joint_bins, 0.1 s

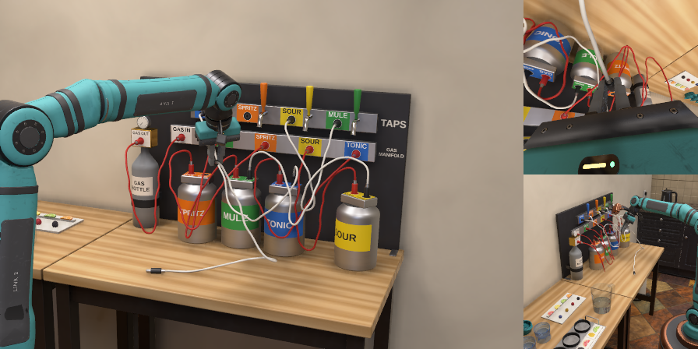R joints 43 1 89 22 74 -69, 606 -393 1074, 44 9 -90, -38 92 -10, 14. Camera -1216 -551 1493, 97 2 -24, 2 -100 3

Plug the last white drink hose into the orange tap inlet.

124 131 122 123 123 145 1
